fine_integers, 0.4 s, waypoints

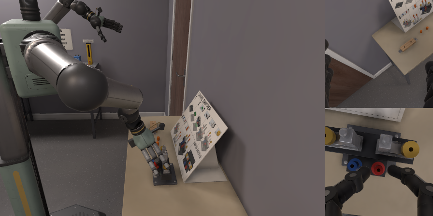R 404 -385 111, 42 -13 -90, -16 -98 6, 23, tips 0 -21 145, 23 102 129, 0 20 147, -23 102 129. L 449 308 527, 61 -56 -57, -79 -48 -38, 126, tips 0 76 145, 23 -74 147, 0 -74 147, -23 -74 147. Camera 77 -1025 657, 44 80 -41, 88 -47 3
40405,-38535,11092,29596,-2176,6706,2286,0,-2089,14488,2303,10237,12902,0,1967,14651,-2303,10250,12913,44949,30788,52677,21982,-15265,13979,12610,0,7575,14485,2303,-7409,14653,0,-7409,14653,-2303,-7409,14653

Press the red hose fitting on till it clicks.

40380,-38588,10580,29600,-2171,6710,2094,0,-1989,14488,2303,10166,12959,0,1933,14628,-2303,10261,12985,44883,30770,52709,21974,-15258,13989,12610,0,7575,14485,2303,-7410,14652,0,-7410,14652,-2303,-7410,14652
